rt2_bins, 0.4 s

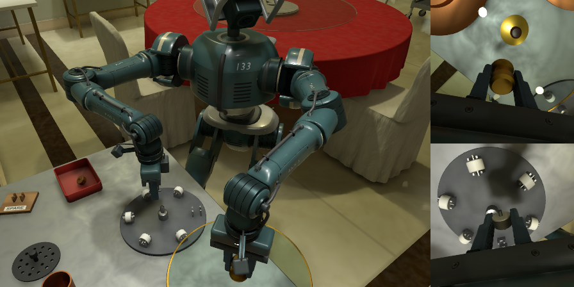R 449 -87 833, -1 -1 -100, -90 -45 1, 27. L 628 205 880, 0 -1 -100, 0 -100 1, 34. Base. Camera 1018 291 1491, -76 -27 -60, -33 94 0

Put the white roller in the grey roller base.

0 112 195 120 128 127 130 223 128 128 128 128 128 128 214 128 128 128
